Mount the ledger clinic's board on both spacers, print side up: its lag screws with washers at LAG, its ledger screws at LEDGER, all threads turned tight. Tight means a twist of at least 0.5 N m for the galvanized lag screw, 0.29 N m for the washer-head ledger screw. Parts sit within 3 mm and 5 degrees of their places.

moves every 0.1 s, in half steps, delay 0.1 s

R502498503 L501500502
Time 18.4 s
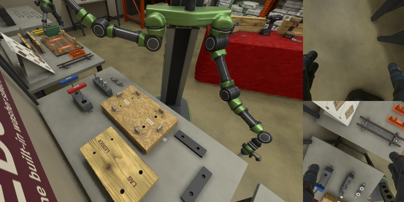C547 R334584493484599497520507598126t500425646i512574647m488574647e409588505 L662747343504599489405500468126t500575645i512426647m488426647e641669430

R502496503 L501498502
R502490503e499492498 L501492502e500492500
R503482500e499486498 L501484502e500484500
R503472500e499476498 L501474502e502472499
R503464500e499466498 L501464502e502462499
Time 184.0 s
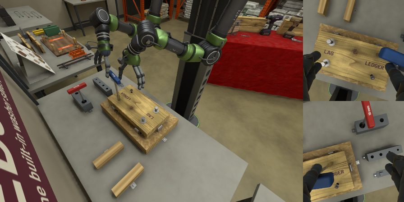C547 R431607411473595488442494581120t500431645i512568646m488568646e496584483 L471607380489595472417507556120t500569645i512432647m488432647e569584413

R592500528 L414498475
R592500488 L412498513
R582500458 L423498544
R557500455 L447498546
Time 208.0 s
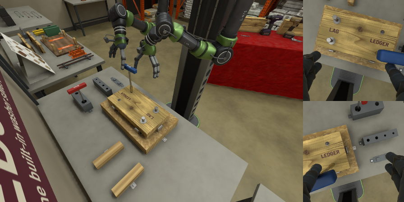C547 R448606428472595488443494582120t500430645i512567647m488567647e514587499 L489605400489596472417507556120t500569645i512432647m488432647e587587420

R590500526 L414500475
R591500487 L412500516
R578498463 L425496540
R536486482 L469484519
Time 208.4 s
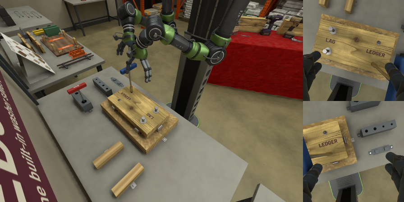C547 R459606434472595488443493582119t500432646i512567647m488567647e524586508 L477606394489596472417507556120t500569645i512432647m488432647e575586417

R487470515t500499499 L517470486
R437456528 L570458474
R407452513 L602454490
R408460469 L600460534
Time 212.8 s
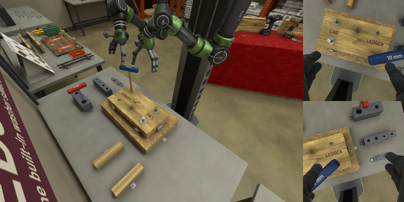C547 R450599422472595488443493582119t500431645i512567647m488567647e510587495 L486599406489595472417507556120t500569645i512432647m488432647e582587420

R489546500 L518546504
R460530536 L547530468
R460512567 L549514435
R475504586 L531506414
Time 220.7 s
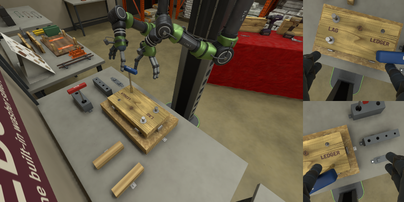C547 R447608427472595488443494582119t500431645i512567647m488567647e514587499 L489607401489595472417507556120t500569645i512432647m488432647e588587420

R577500545 L427498457
R572500522 L432498479
R555500505 L449498494
R533500499 L472498503
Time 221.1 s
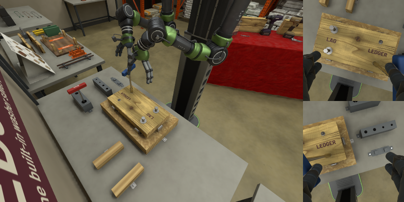C547 R457608435472595488443493582119t500431646i512567647m488567647e524586507 L480607392489596472417507556120t500569645i512432647m488432647e578586417

hold
R508498500
hold
hold
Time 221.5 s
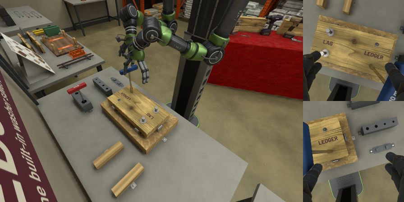C547 R460608435472595488443493582119t500431646i512567647m488567647e526586509 L476607393489595472417507556120t500569645i512432647m488432647e574585417

hold
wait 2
R484498504t500507499i500491500m500491500 L520498497
R466494505t500511499i500488500m500488500 L538494496
R443476502t500511500i500488500m500488500 L561476499
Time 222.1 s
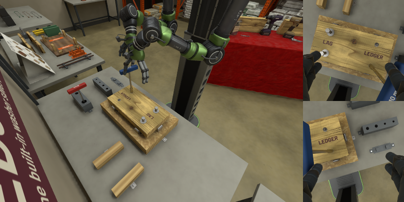C547 R460608435472595488443493582116t500433646i512566647m488566647e526586509 L476607393489595472417507556120t500569645i512432647m488432647e575585417

R436454495t500512500i500488500m500488500 L575454502
R458442474497498503500t500512500i500488500m500488500 L592444502497500503500
R492442452491496506500t500511500i500488500m500488500 L603444500491500506500
R532456430486494508500t500511500i500488500m500488500 L612460497487500507500
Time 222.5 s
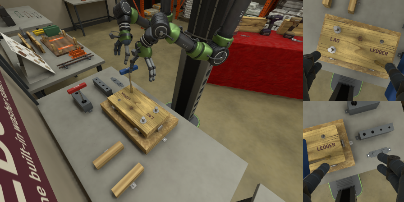C547 R451603434472595488443494582086t500448646i512550647m488550647e519587502 L486602392488595472417506556120t500569645i512432647m488432647e582587418

R562472414483492511500t500512500i500488500m500488500 L613474496484500510500
R576484412481492513500t500512500i500490500m500490500 L599488495486500508500
R577492416483492511500t500505500i500495500m500495500 L576494495490500507500
R564496431484494510500t500504500i500496500m500496500 L547498496493498504500
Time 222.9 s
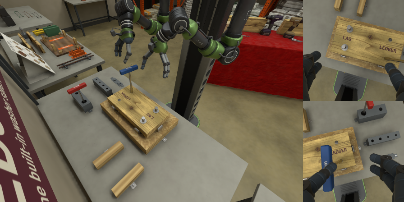C547 R457598422468592480440497580058t500461646i512537647m488537647e517587502 L502597392484593466417506556120t500569645i512432647m488432647e598587423

R546498447487496507500t500509498i500493499m500493499
R527500468t500502500i500498500m500498500
hold
R507500496497498500500
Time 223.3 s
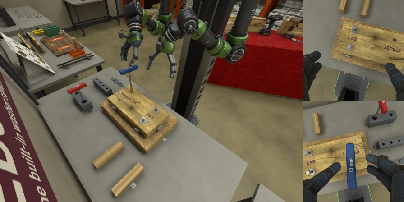C547 R466597412464589473438499579045t500469645i512531646m488531646e518587505 L508597391482591463417506555120t500569645i512432647m488432647e605586425

hold
Ri500501500m500501500
hold
hold
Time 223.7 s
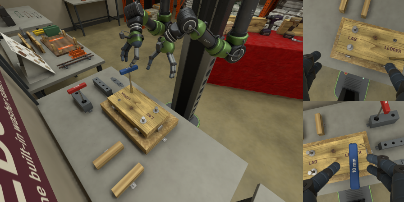C547 R466597412464589472438500578049t500466646i512532647m488532647e518587505 L508597391483591463417506555120t500569645i512432647m488432647e605586425

hold
R501512501500502500500t500505500i500495500m500495500
R504528501500504500500
R504544501501506499500t500505500i500495500m500495500
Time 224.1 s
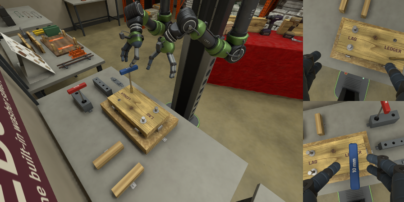C547 R466598412464589472438500578046t500468646i512531647m488531647e518587505 L508597391483591463417506555120t500569645i512432647m488432647e605586425

R504550501500506500500t500505500i500495500m500495500
R503548503t500512497i500492498m500492498
R501542504t500503500i500497500m500497500
R500528503t500511497i500492498m500492498
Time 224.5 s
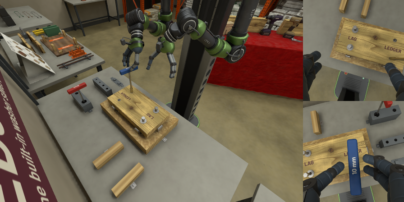C547 R467606412464589473440500580030t500477645i512524646m488524646e520586508 L508597391483591463417506555120t500569645i512432647m488432647e605586425

Rt500496501i500502501m500502501
hold
hold
hold
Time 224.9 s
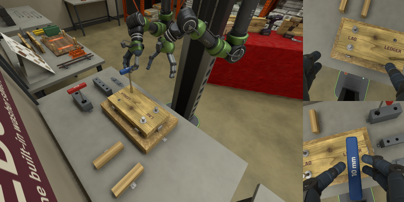C547 R466608412464589473440500580031t500476645i512524646m488524646e521586510 L508597391483591463417506555120t500569645i512432647m488432647e605586425

hold
hold
Rt500504500i500496500m500496500
Ri500495500m500495500
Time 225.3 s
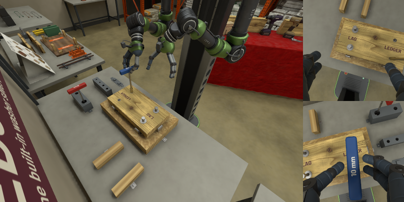C547 R466608412464589473440500580034t500474645i512525647m488525647e521586510 L508597391483591463417506555120t500569645i512432647m488432647e605586425

Rt500505500
Rt500505500i500495500m500495500
Rt500504500i500495500m500495500
Rt500505500i500495500m500495500
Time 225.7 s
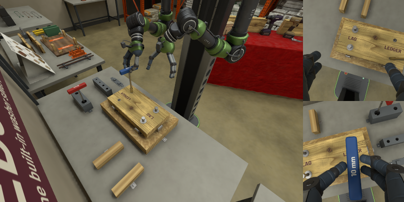C547 R466608412464589473440500580022t500480645i512519647m488519647e521586510 L508597391483591463417506555120t500569645i512432647m488432647e605586425

Rt500502500i500495500m500495500
Rt500502499i500499499m500499499
Rt500506497i500496498m500496498
Rt500510496i500494497m500494497
R503496500i500493498m500493498
R503482500i500493498m500493498
R501462501
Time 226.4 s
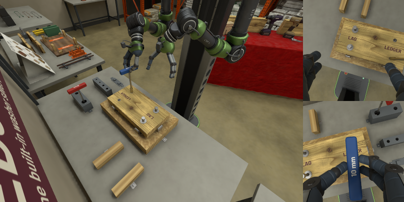C547 R466608412464589473440500580018t500482645i512517646m488517646e521586510 L508597391483591463417506555120t500569645i512432647m488432647e605586425

R491438508
R477424520500498500500
R446436542500494500500
R417460561500492500500
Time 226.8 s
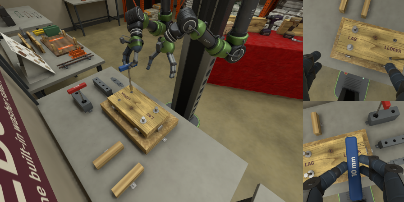C547 R465601412464589473440500580018t500482645i512517646m488517646e519586507 L508597391483591463417506555120t500569645i512432647m488432647e605586425

R395482575500490500500
R382494579500490500500
R375502572500490500500
R368506562501490501500
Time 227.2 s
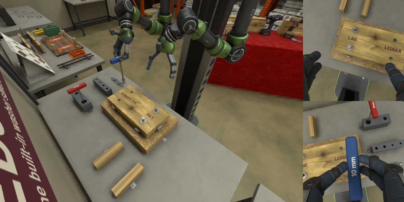C547 R451597422465589471436501577018t500482645i512517646m488517646e517587502 L508597391482591463417506555120t500569645i512432647m488432647e605586425

R364512549501492501500
R361514541501492501500
R358514535
R358514532501494501500
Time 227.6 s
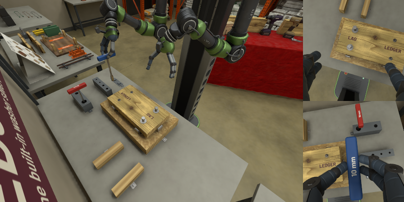C547 R430599430467589469432500574018t500482645i512517646m488517646e507587495 L508597391483591463417506555120t500569645i512432647m488432647e605586425

R358514530500494500500
R360514525500494500500
R360514511
R361512493501496501500
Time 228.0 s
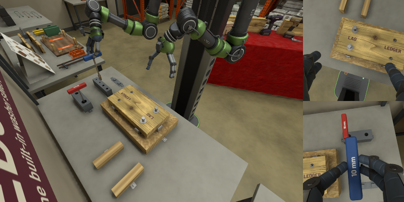C547 R408602435468589468430501571018t500482645i512517646m488517646e490584490 L508597391483591463417506555120t500569645i512432647m488432647e605586425

R363512469
R369510449
R379508436
R390506434
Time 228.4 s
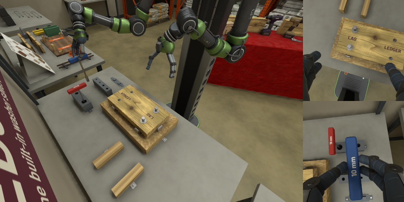C547 R387604432469589468429501570018t500482645i512517646m488517646e471576486 L508597391483591463417507555120t500569645i512432647m488432647e605586425

R413502442
R434500455
R462498473
hold
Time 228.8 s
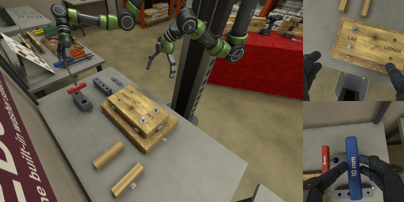C547 R371606423469590468429500570018t500482645i512517646m488517646e457567480 L508597391483591463417507555120t500569645i512432647m488432647e605586425

hold
R503496497499500501500
hold
hold
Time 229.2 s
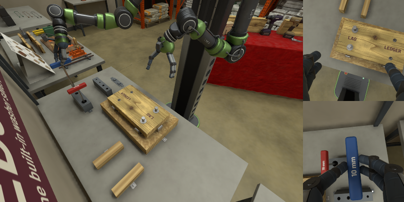C547 R368606421469589468429500570018t500482645i512517646m488517646e455564479 L508597391483591463417507555120t500569645i512432647m488432647e605586425

R500518500
R497540500
R496562501
R497572500
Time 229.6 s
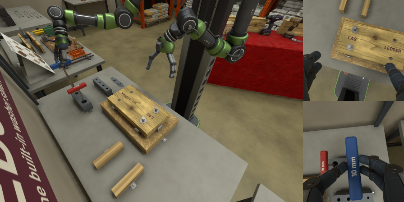C547 R368608421468589468429500570018t500482645i512517646m488517646e455564479 L508597391483591463417507555120t500569645i512432647m488432647e605586425

R500568500
R501560501
R503546500
R504536501
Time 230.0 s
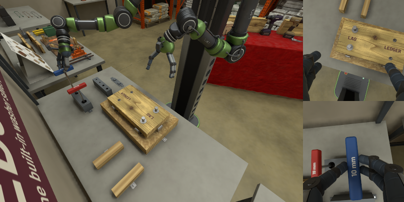C547 R367619421469589468429500570018t500482645i512517646m488517646e454564478 L508597391483591463417507555120t500569645i512432647m488432647e605586425

R504522501
hold
hold
hold
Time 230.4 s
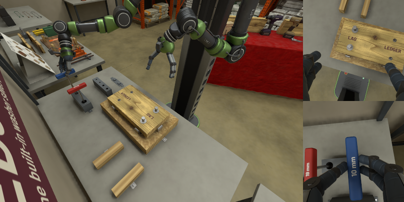C547 R367624421468589468429500570018t500482645i512517646m488517646e454563478 L508597391483591463417507555120t500569645i512432647m488432647e605586425

hold
hold
hold
R504496499
R506494500
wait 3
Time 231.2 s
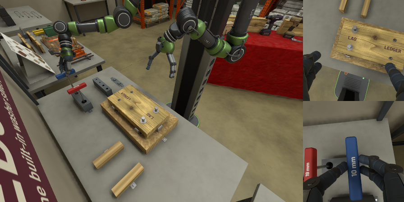C547 R367624421468589468429500570018t500482645i512517646m488517646e454564478 L508597391483591463417507555120t500569645i512432647m488432647e605586425

hold
R504512499
R504530499
R504546499t500507498m500492497
R506552500
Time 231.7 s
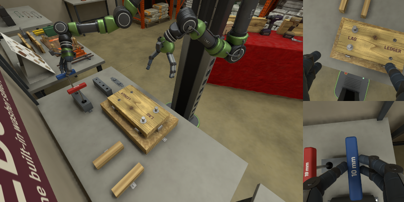C547 R367626421468589468429500570018t500482645i512517646m488517646e454563478 L508597391483591463417507555120t500569645i512432647m488432647e605586425

R506546500
R506534500
R504518501501500501500
hold
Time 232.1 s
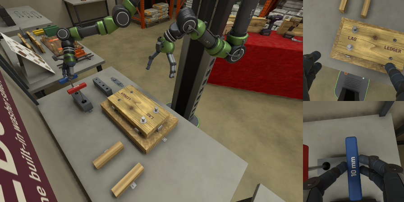C547 R368634420469589468429500570018t500482645i512517646m488517646e452562478 L508597391483591463417507555120t500569645i512432647m488432647e605586425

hold
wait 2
R503498500t500504499i500496499m500497499
Rt500501500i500499500m500499500
Rt500498500i500502500m500502500
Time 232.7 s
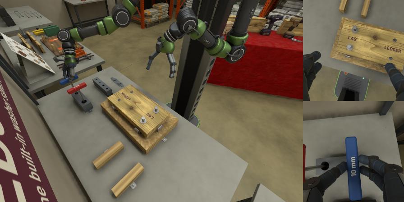C547 R368635421468589468429500570018t500481645i512517647m488517646e452562478 L508597391483591463417507555120t500569645i512432647m488432647e605586425

Rt500497500i500503500m500503500
Rt500496500i500504500m500504500
Rt500492500i500509500m500508500
Rt500488500i500513500m500513500
hold
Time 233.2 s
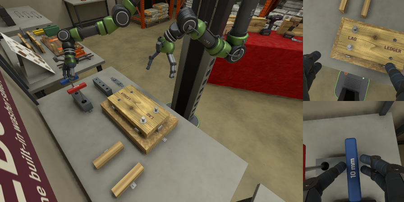C547 R368635421468589468429499570028t500477645i512521647m488521646e452562477 L508597391483591463417507555120t500569645i512432647m488432647e605586425

Rt500493500m500508500
hold
Ri500502500
Ri500501500
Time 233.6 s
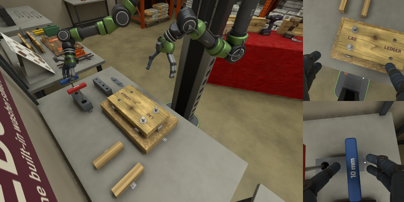C547 R368635421468589468429500570049t500466645i512532647m488532646e452562477 L508597391483591463417507555120t500569645i512432647m488432647e605586425

R503488500 L506500492
R503470500 L514500475
R510448493 L522500451
R524432482 L532500427
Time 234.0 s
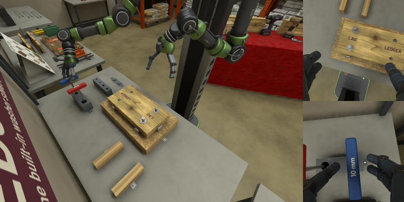C547 R368634421468589468429500570050t500466645i512533647m488533646e452562478 L508597390483591463417507555120t500569645i512432647m488432647e605586425

R547434459 L539500408500502500500
R570456437 L544500399
R586476422 L545500394
R591492416 L545500394
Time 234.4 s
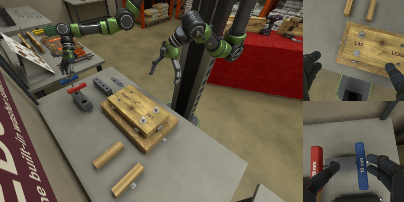C547 R373625416468589468429499570050t500466645i512533647m488533646e458567477 L513597378482591463417506556120t500569645i512432647m488432647e603586427

R583496425 L544500393
R567498440 L545500394
R546498461497500500500 L545500394
R527498479 L545500394
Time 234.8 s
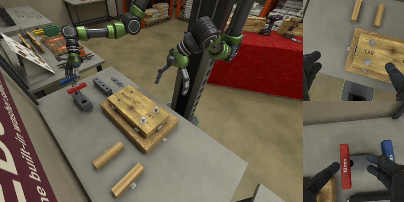C547 R385624404468589468429499570050t500466645i512533647m488533646e467572474 L519597361482591463417506556120t500569645i512432647m488432647e597587426

L545500394
L544498396
L539498408
L532500427500500500500
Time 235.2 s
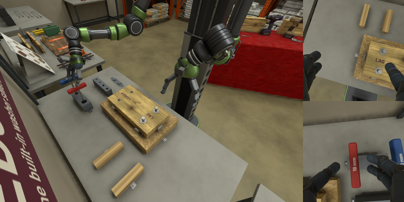C547 R388624401468589468429500570050t500466645i512533647m488533646e469573474 L526598345482591463417506556120t500569645i512432647m488432647e591587420

L523500449
R501498501 L513498470
L507498487
hold
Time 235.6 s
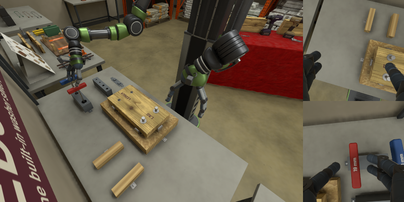C547 R388624401468589467429500570050t500466645i512533647m488533646e469573474 L529598335482591464417506556120t500569645i512432647m488432647e589587414

hold
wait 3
R501498501
hold
hold
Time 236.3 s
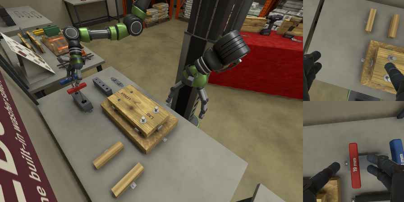C547 R388624401468589467429500570050t500466645i512533647m488533646e469573474 L530598335482591463417506556120t500569645i512432647m488432647e588587413

R500514503t500505500i500495500m500495500
R500530503
R501546504t500505500i500495500m500495500
R501552504t500505500i500495500m500495500
R501550504t500511497i500491498m500492498
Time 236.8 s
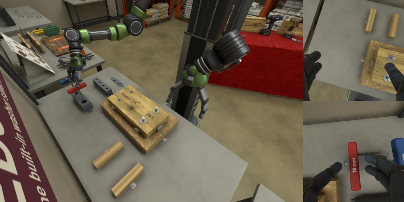C547 R388628401468589467429500570041t500470645i512529647m488528646e469572474 L530598335482591463417506556120t500569645i512432647m488432647e588587413

R503540503t500502500i500498500m500498500
R501526501t500511497i500491498m500492498
Rt500497501i500502501m500502501
hold
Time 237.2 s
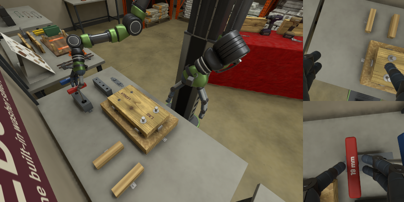C547 R388635402468589467429500570029t500477644i512523646m488523646e468572473 L530598335482591463417506556120t500569645i512432647m488432647e588587413

Rt500494502
hold
hold
hold
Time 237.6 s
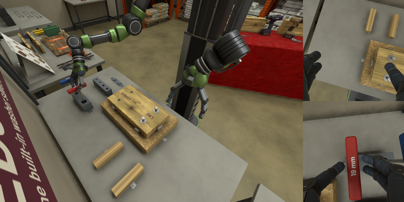C547 R388635401468589467429500570033t500474645i512524647m488525646e468572473 L530598335482591463417506556120t500569645i512432647m488432647e588587413

hold
hold
hold
hold
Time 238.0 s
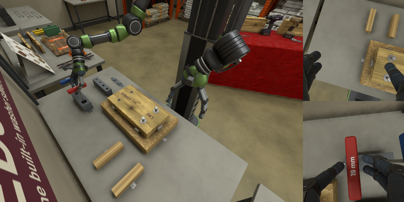C547 R388635401468589467429500570034t500474646i512525647m488525646e468572473 L530598335482591463417506556120t500569645i512432647m488432647e588587413

hold
hold
hold
hold
